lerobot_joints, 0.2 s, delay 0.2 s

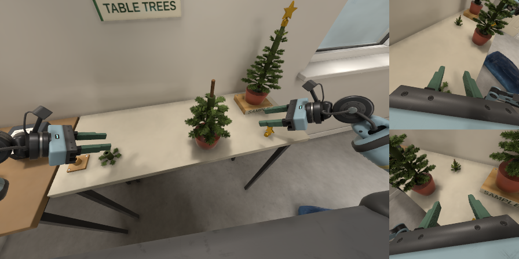R joints 41 65 -7 113 -86 55 -31, 524 -321 914, 53 63 -57, 77 -64 0, 66. L joints 45 50 -6 120 -93 70 -27, 491 241 914, 39 -72 -58, -87 -50 3, 44. Torso joints 374. Base. Head -8 50. Camera 202 -11 1272, 64 -9 -77, -14 -99 0
{"right_j1.pos": 41.3, "right_j2.pos": 64.5, "right_j3.pos": -7.4, "right_j4.pos": 113.0, "right_j5.pos": -86.0, "right_j6.pos": 54.9, "right_j7.pos": -30.6, "right_grip.pos": 60, "left_j1.pos": 44.5, "left_j2.pos": 50.0, "left_j3.pos": -5.8, "left_j4.pos": 119.8, "left_j5.pos": -93.1, "left_j6.pos": 70.2, "left_j7.pos": -27.3, "left_grip.pos": 40, "t1.pos": 374.2, "forward.pos": 0.0, "left.pos": 0.0, "turn_left.pos": 0.0, "pan.pos": -7.9, "tilt.pos": 50.0}

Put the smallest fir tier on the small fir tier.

{"right_j1.pos": 41.4, "right_j2.pos": 64.5, "right_j3.pos": -7.5, "right_j4.pos": 112.9, "right_j5.pos": -86.1, "right_j6.pos": 54.9, "right_j7.pos": -30.6, "right_grip.pos": 60, "left_j1.pos": 35.8, "left_j2.pos": 50.0, "left_j3.pos": -1.6, "left_j4.pos": 114.9, "left_j5.pos": -93.9, "left_j6.pos": 66.5, "left_j7.pos": -36.9, "left_grip.pos": 40, "t1.pos": 374.3, "forward.pos": 0.1, "left.pos": 0.0, "turn_left.pos": 0.0, "pan.pos": -7.9, "tilt.pos": 50.0}
